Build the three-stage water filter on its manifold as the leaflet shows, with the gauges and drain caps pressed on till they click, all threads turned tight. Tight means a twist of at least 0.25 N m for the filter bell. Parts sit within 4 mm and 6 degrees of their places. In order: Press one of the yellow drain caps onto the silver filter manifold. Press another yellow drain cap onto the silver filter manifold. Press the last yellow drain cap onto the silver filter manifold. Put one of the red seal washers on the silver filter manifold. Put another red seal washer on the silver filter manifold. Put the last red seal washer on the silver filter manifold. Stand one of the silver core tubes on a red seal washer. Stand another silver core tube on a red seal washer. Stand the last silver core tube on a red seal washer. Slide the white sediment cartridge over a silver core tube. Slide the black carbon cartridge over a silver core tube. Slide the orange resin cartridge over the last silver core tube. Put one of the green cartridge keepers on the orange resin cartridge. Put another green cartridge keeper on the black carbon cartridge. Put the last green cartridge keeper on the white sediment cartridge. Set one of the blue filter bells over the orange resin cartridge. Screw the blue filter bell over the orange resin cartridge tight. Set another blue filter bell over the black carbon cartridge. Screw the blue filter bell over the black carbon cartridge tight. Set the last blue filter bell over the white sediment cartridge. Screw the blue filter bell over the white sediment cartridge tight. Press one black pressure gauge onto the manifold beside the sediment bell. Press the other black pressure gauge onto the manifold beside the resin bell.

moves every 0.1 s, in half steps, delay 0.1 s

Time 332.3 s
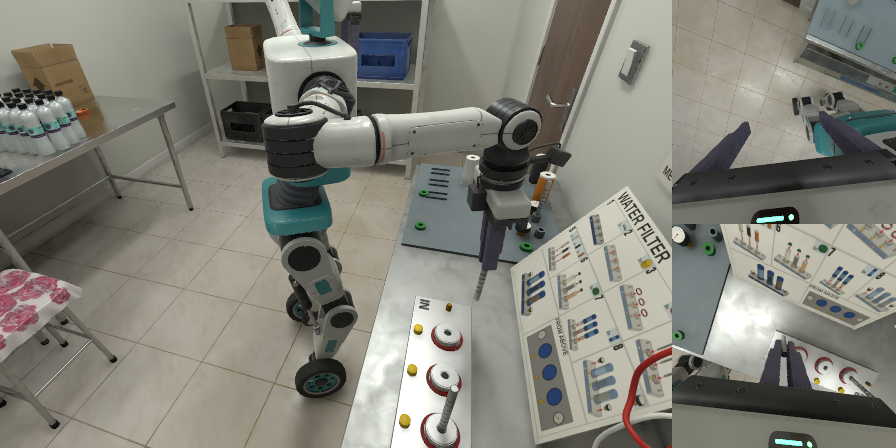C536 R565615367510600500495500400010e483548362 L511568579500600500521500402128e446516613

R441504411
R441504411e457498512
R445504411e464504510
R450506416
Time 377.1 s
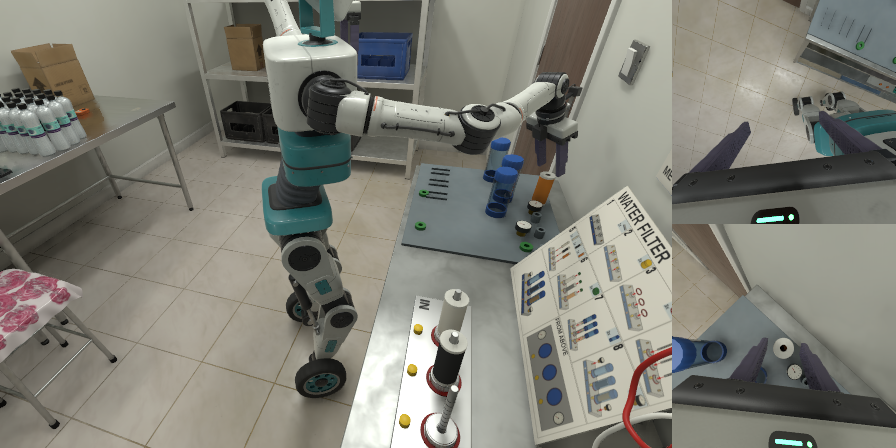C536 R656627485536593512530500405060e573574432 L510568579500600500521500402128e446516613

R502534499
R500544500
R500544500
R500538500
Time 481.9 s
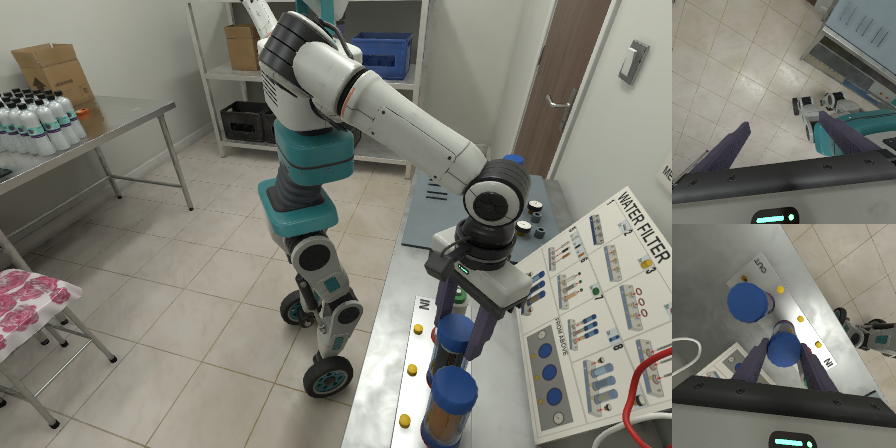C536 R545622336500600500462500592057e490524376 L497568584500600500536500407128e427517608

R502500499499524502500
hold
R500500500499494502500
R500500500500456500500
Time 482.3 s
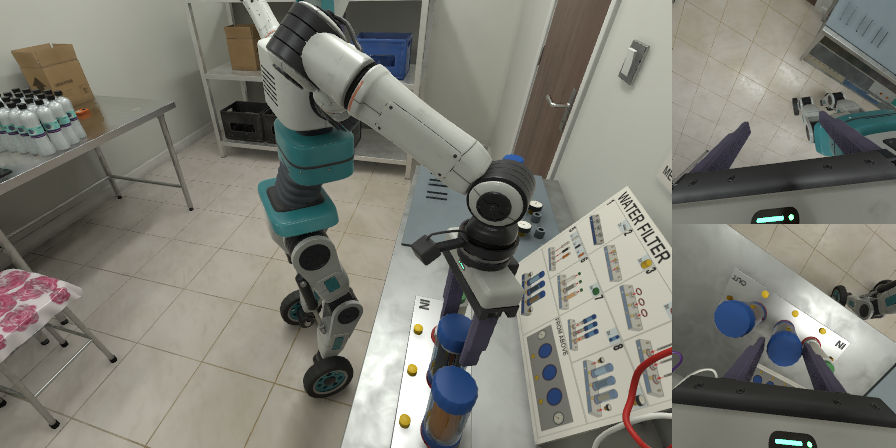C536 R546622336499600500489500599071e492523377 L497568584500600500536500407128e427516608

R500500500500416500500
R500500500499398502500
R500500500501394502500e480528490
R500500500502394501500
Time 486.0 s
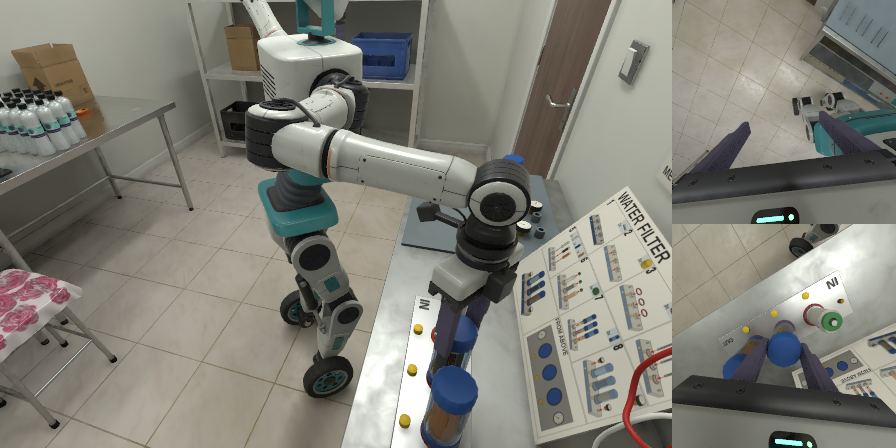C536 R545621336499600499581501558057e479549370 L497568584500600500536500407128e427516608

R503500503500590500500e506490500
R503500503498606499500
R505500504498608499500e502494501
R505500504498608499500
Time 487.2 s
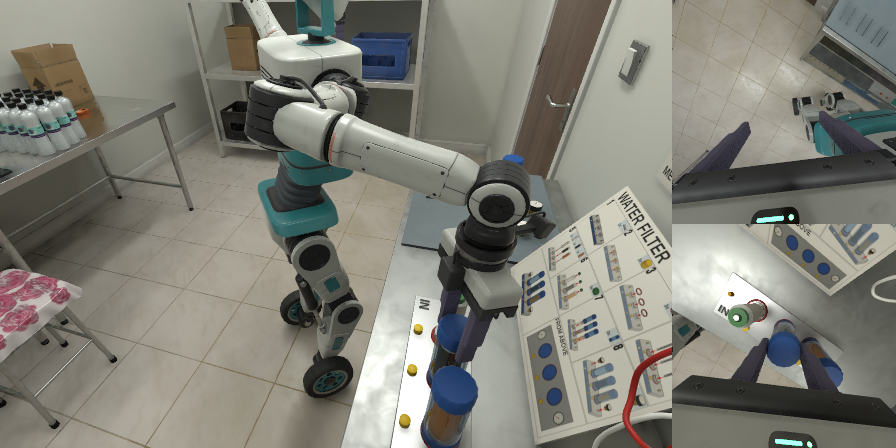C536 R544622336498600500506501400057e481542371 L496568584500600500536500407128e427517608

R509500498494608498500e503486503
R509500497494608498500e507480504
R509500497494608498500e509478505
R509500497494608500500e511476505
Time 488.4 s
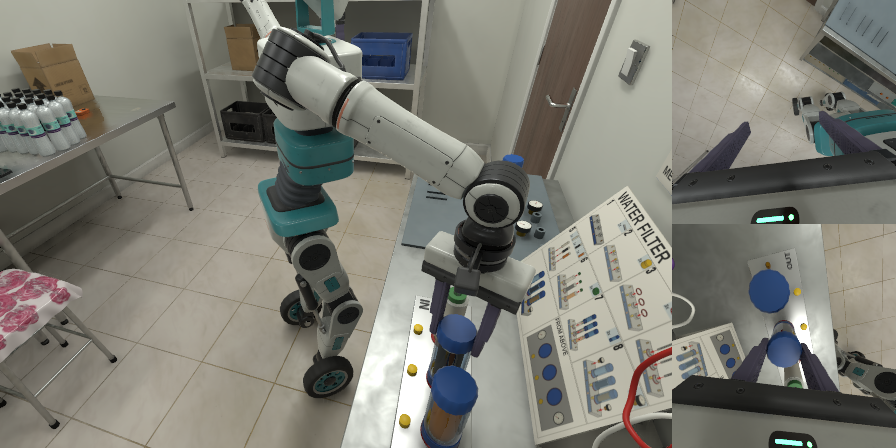C536 R545622336500600500429500570057e487528375 L496568584500600500536500407128e427516608

R505500497498600501514
R505500497498564501500
hold
hold
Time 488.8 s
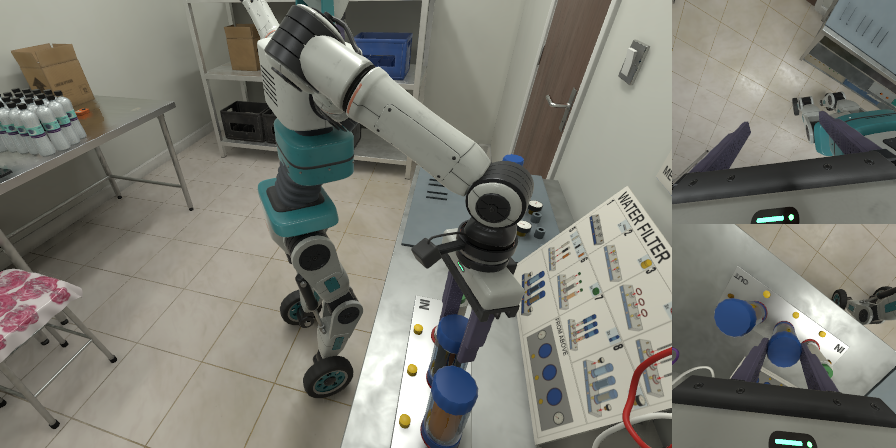C536 R545622336499600500487500599065e491523376 L497568584500600500536500407128e427516608

R498500499500494500500
R498500501500456500500e485516493
R500500500500416500500
R502500501502396501500
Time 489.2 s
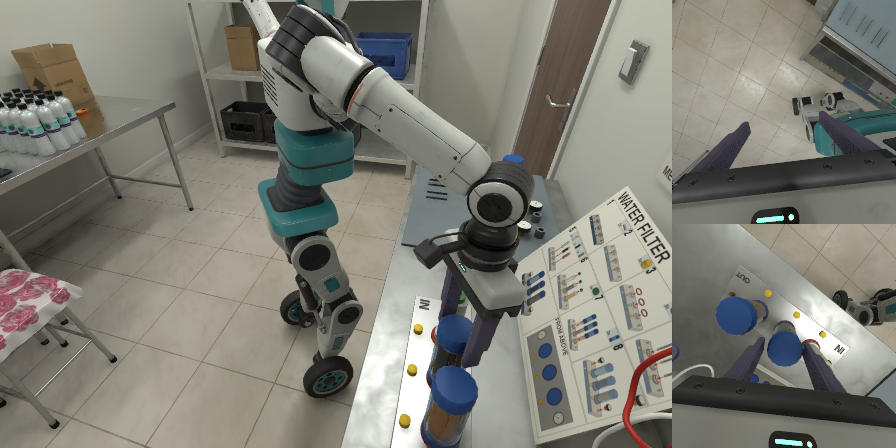C536 R545622336499600499474500597071e490524376 L497568584500600500536500407128e427516608

R500500500502392501500
R500500500502392501500e482528490
R498500499501394502500
R500500500500394500500
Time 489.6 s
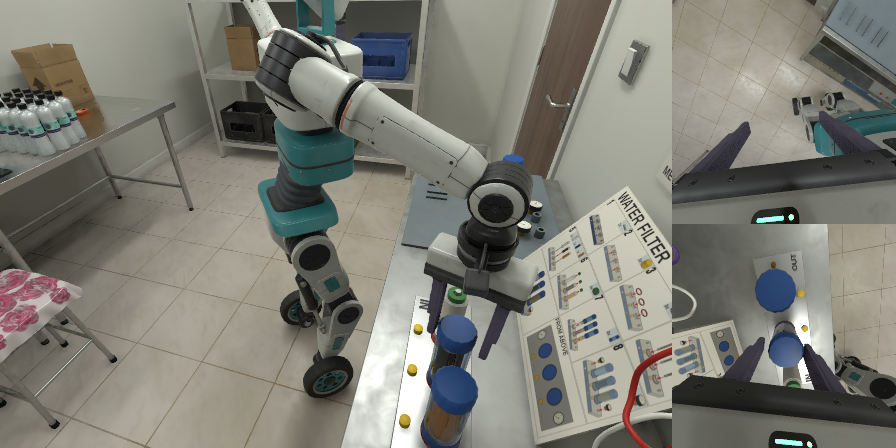C536 R546622336499600500413499549071e486530374 L497568584500600500536500407128e427516608

R500500500500394500500e485526493
R498500499502394501500
R500500500502392501500
R500502500502392501500e491522495
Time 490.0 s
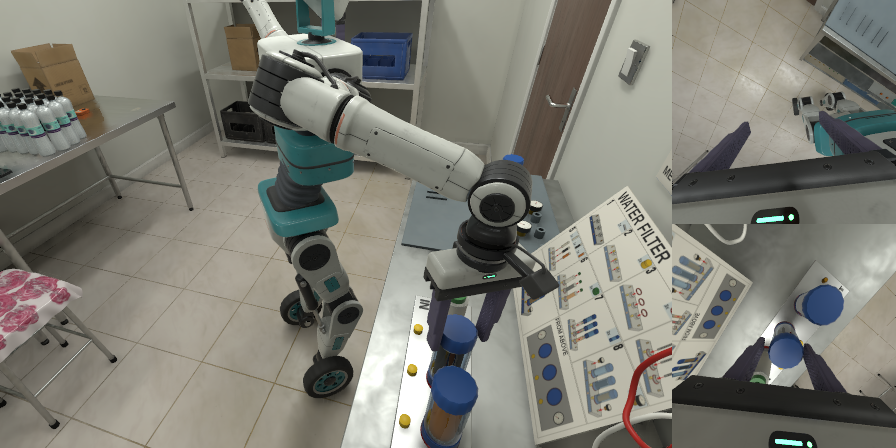C536 R545622336499600500404499470071e483535373 L497568584500600500536500407128e427516608

R500500500500394500500
R500500500500394500500
R500500500501392502500e495520496
R500500500501392502500
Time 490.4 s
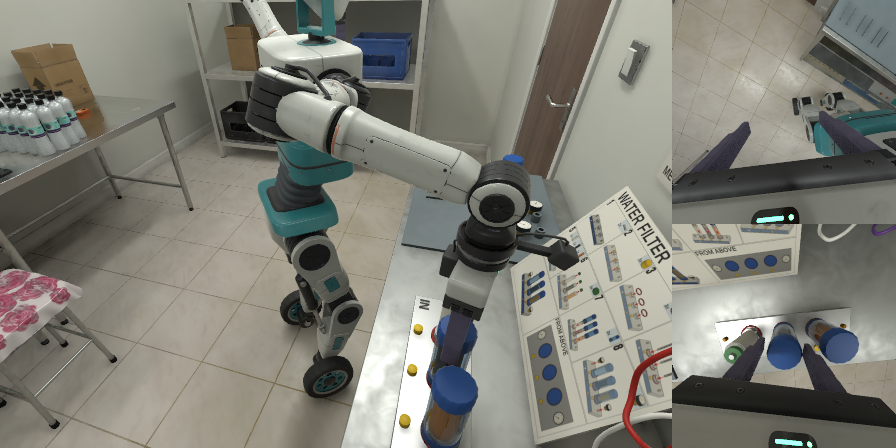C536 R545622336499600499466499406071e481541371 L497568584500600500536500407128e427517608

R500500500502394501500
R500500500502394501500e495518496
R500500500502394501500
R500502500502392501500
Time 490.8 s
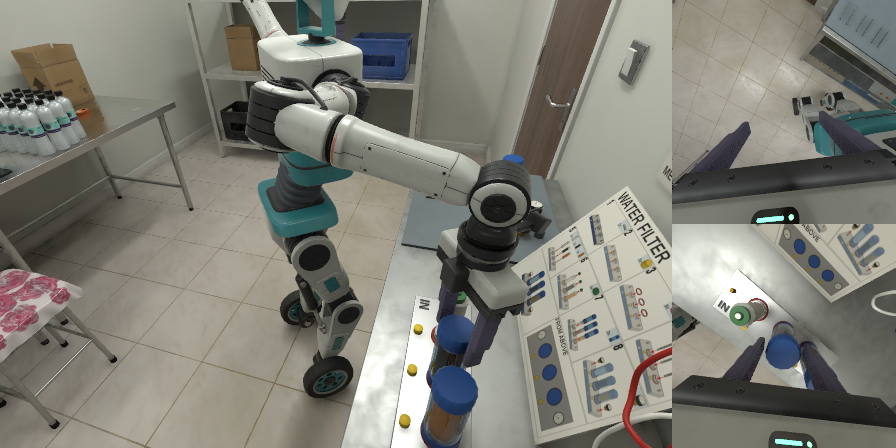C536 R545622336499600499535500406071e481543371 L497568584500600500536500407128e427516608

R500502500502392501500e497518497
R500500500502394501500
R500500500499400502460
R500500500499436502460
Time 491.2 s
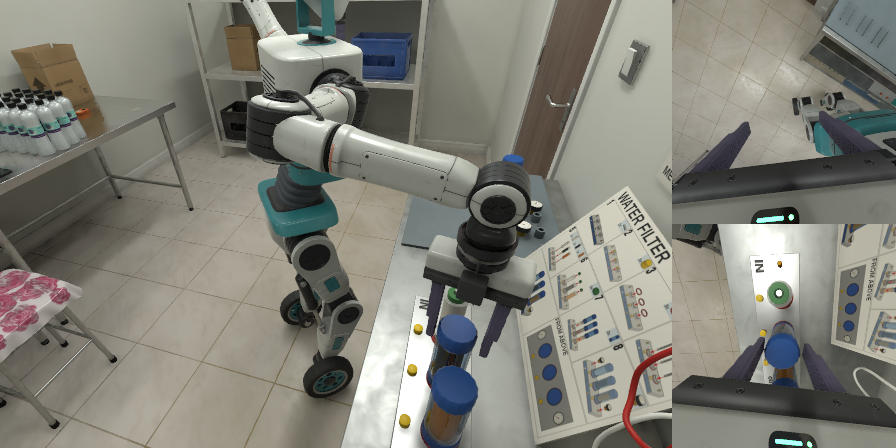C536 R545622336499600500592501462071e480547370 L497568584500600500536500407128e427516608

R500500500500476500460
hold
R504500499501500498460
R506500500500500500490
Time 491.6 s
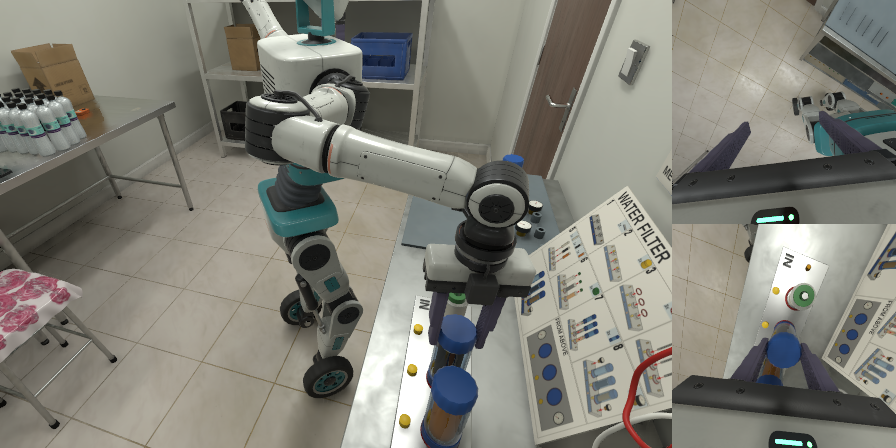C536 R545622336499600499599501490058e479547370 L496568584500600500536500407128e427516608

R506500500500500500490
R506500500500500500490
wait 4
R506500500
hold
hold
R506500500500542500500e504498499
R506500500500584500500
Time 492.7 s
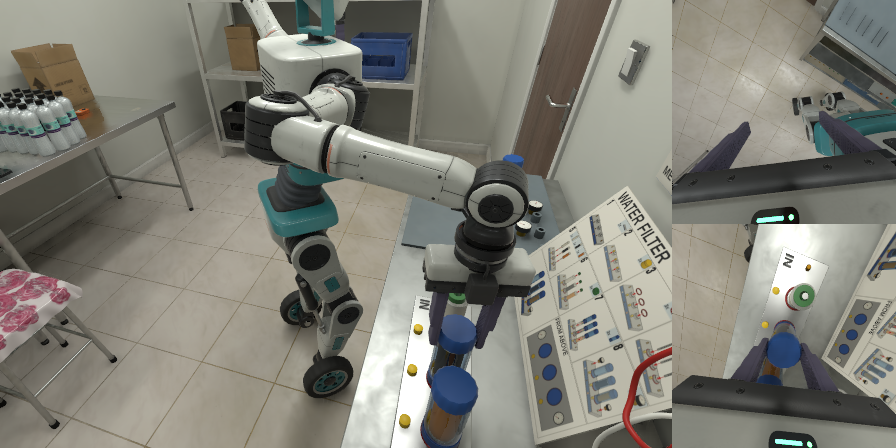C536 R545622336499600499599501486057e479547371 L497568584500600500536500407128e427516608

R506500500498600499500e506492500
R506500500498600499500
R506500500498600499500
R506500500498600499500
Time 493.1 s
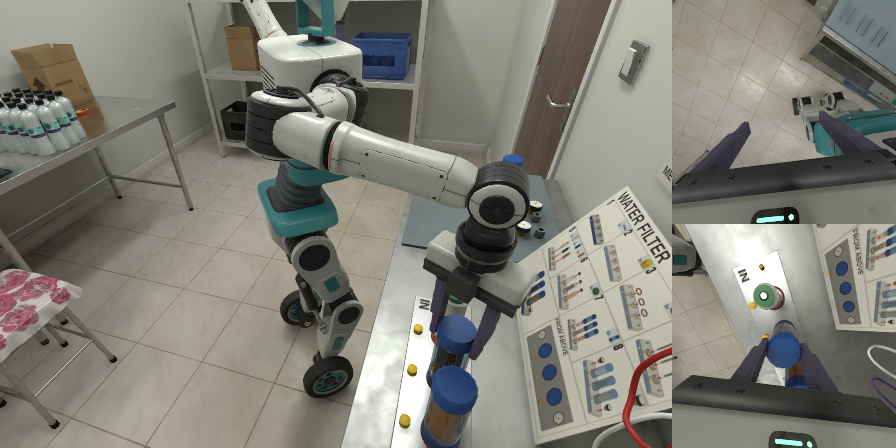C536 R545622336498600500557501418057e480544371 L497568584500600500536500407128e427517608

R506500500496600499500e504488501
R506500500496602499500
R506500500496602499500
R507500498496600499500e505484504
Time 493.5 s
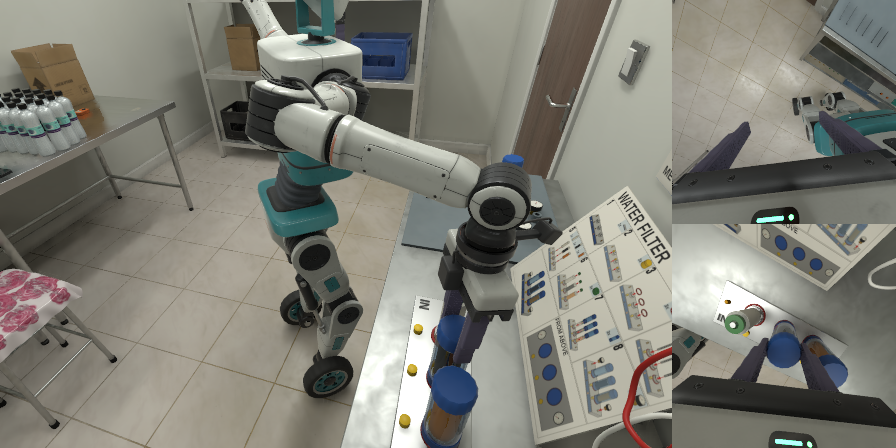C536 R545622336498600501485501401057e481541371 L497568584500600500536500407128e427516608

R507500498494600498500
R507500498494600500500
R507500498494600500500e507480504
R507500498494602500500
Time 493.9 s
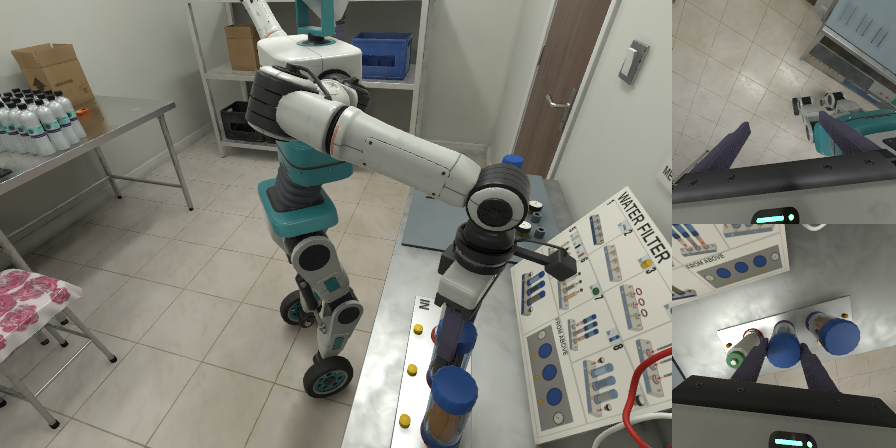C536 R545622336499600501422500437057e482538372 L496568584500600500536500407128e427517608

R507500498496602501500
R507500498495600503500e513478504
R507500498495600503500
R507500498495598503500
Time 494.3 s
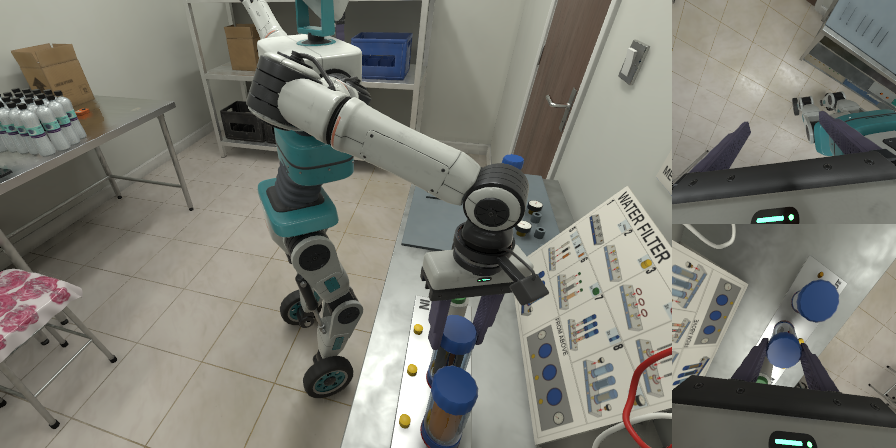C536 R545623336500600501400500498057e483535373 L496568584500600500536500407128e427517608

R506500500497582503500
R506500500497564503500e514486502
R506500500498554501500
R506500500499550502500
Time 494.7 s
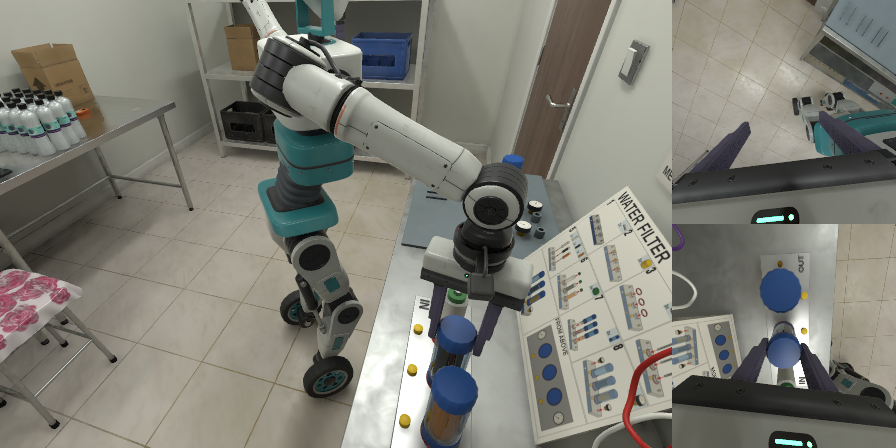C536 R545623336499600500415500552057e485531374 L497568584500600500536500407128e427516608

R506500500499532502500
R506500500499514502500
hold
hold
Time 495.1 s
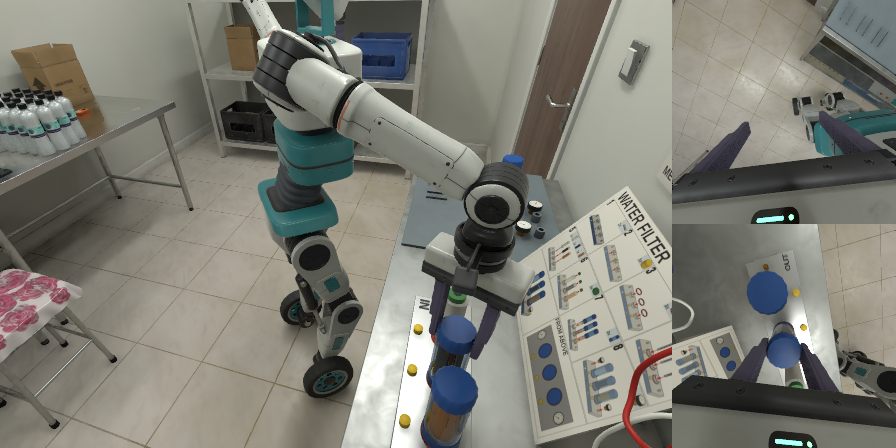C536 R545623336499600499424500565057e486529374 L496568584500600500536500407128e427516608

R506500500500508500514
hold
hold
hold
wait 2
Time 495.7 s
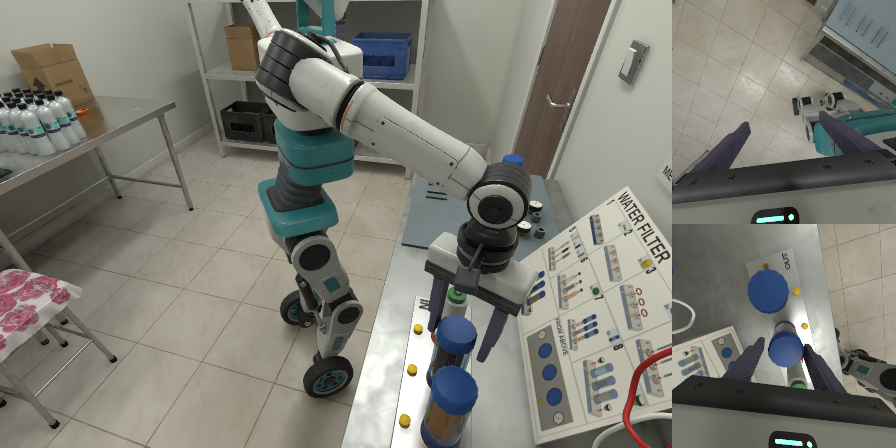C536 R546623336499600499425500567071e487529374 L497568584500600500536500407128e427516608

R500488500
R500466500
R505446512500500500500
R513432533500496500500
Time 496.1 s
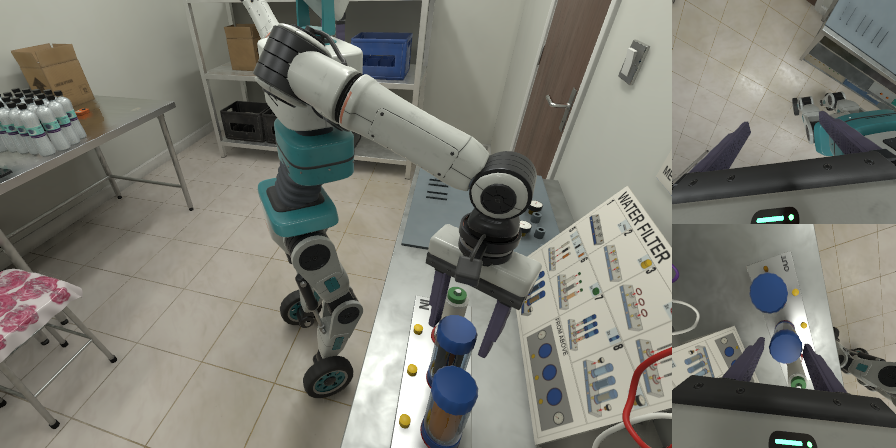C536 R546618336499600499426500567071e487528375 L497568584500600500536500407128e427516608

R520438558500488500500e489474517
R530458582502476501500e490482514
R527478571502476501500e493500504
R512492535e489528488
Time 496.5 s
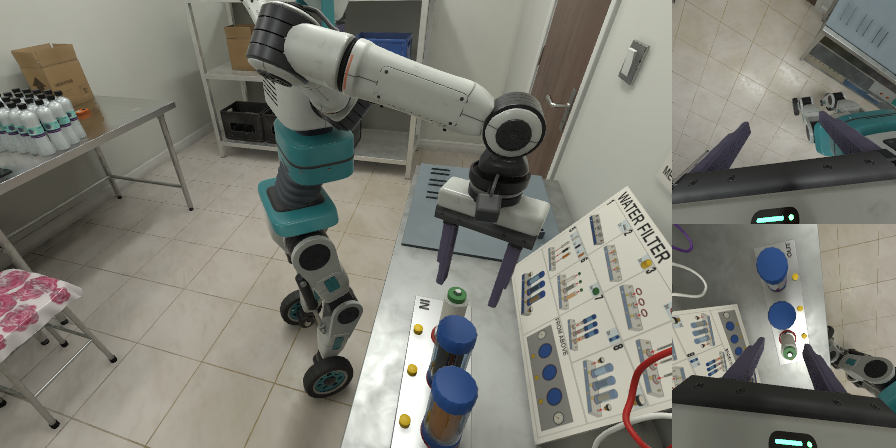C536 R551606351498600499417499556071e484522379 L497568584500600500536500407128e427516608

Re484548478
Re486552477
Re488556478
Re492558479
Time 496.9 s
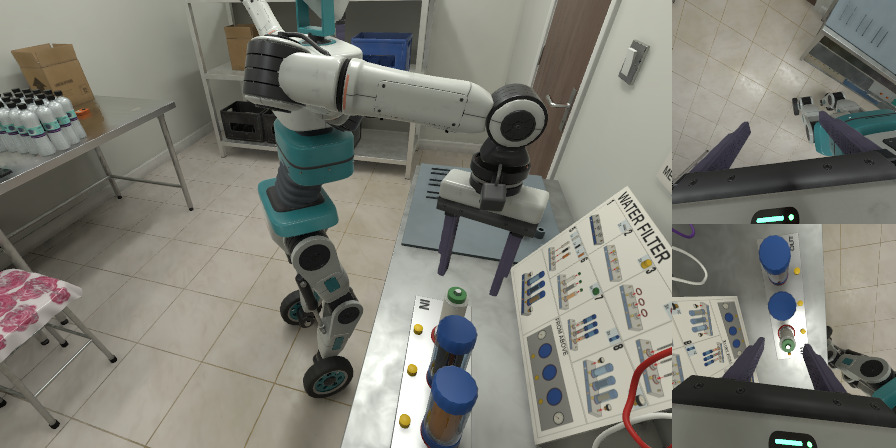C536 R551606352499600499417499556071e481530376 L497568584500600500536500407128e427516608

Re495556482
Re499556483
R501502502500498500507e503556484
R513498533500486500500e510536488
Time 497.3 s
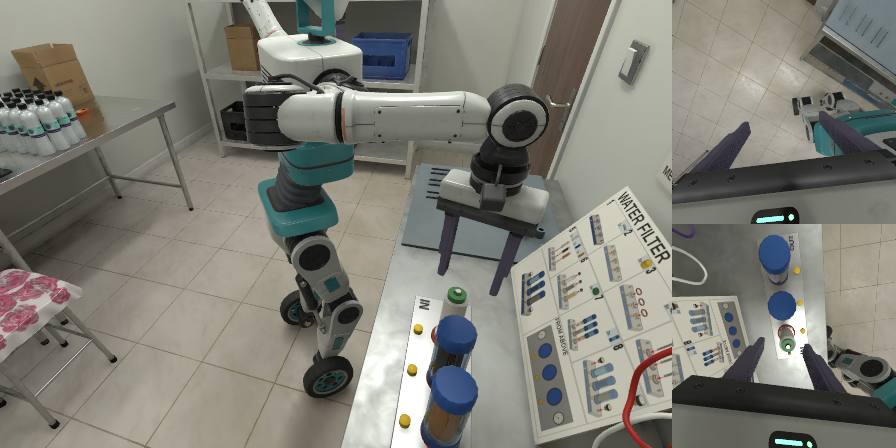C536 R552606352499600500417499555071e480543371 L497568584500600500536500407128e427517608

R527494571499472502500e519512491
R534492588499464502500e528500492
R536494588502464501500e530502490
R535498584502464501500e537508488
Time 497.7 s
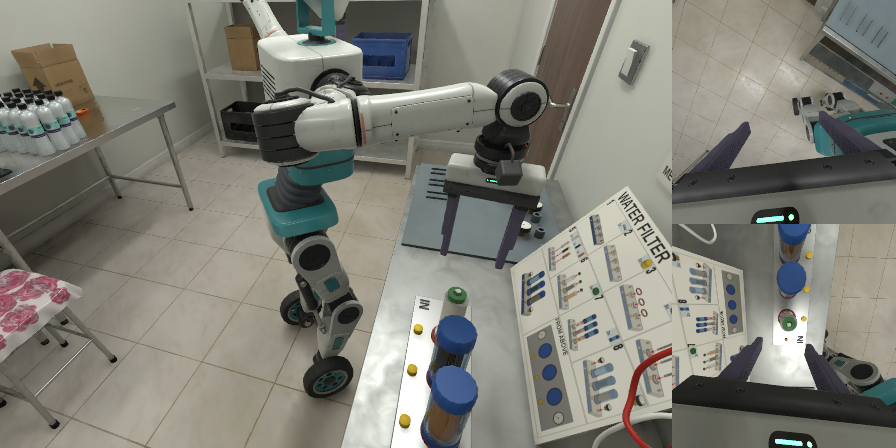C536 R557605367498600499407499537078e483547369 L497568584500600500536500407128e427516608

R535500579502462501500
R535500577502462501500
R534502575502464501500
R534502575502464501500
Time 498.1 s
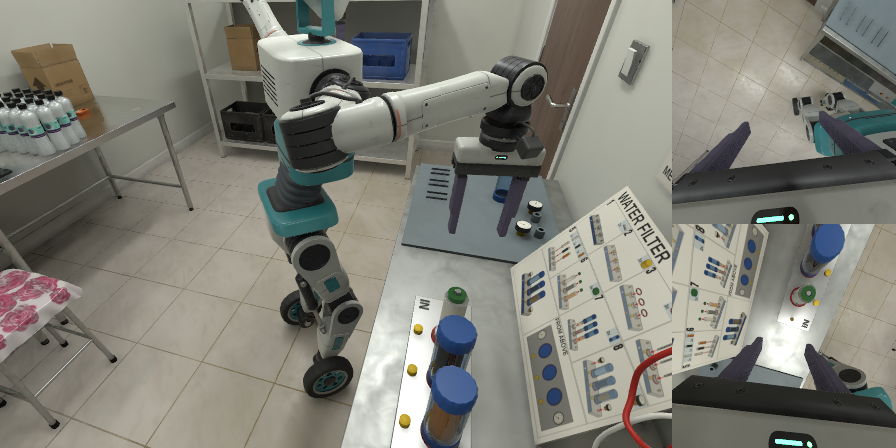C536 R565604385498600499400498509078e493549367 L497568584500600500536500407128e427516608

R535502573502464499500
R535504571502464499500
R534504569502464501500
R534504569502464501500
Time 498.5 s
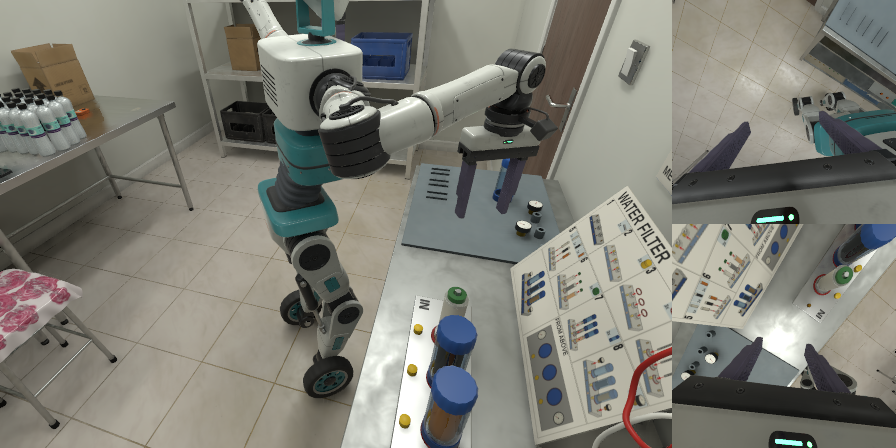C536 R573605402498600499403498478078e511551366 L497568584500600500536500407128e427516608

R536504569502464501500
R536504567502462501500
R537504565500462500500
R536504567501464498500
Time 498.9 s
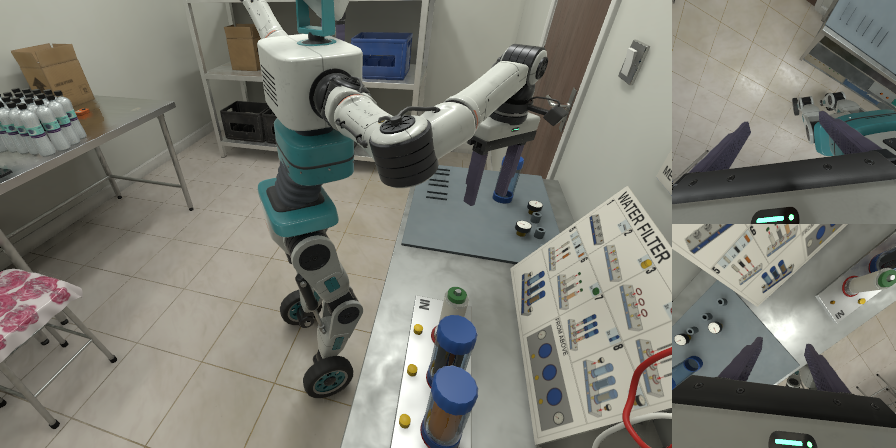C536 R580606415498600499411498454078e524555368 L497568584500600500536500407128e427516608

R536506567502464499500
R537506565502464501500
R539506566500464500500
R541504566501464498500e574520547
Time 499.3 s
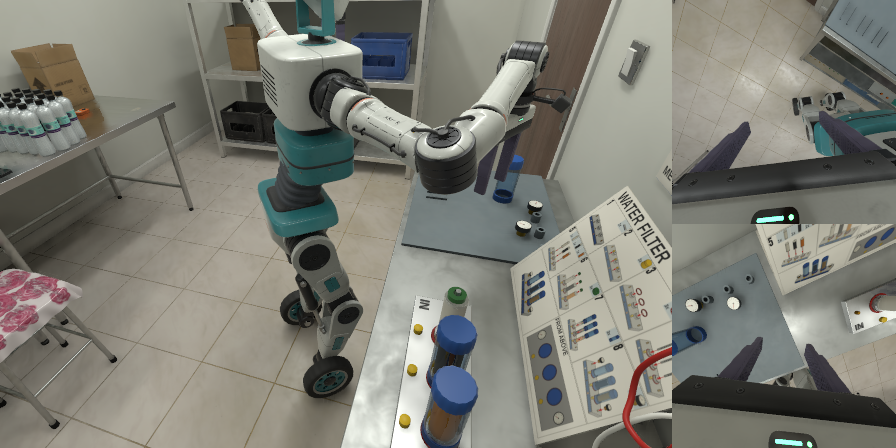C536 R588607430498600499427498431078e542562374 L497568584500600500536500407128e427516608

R541504566502464499500
R541506566502464499500
R540508568500464500500e557508553
R544508570500464500500e553492553
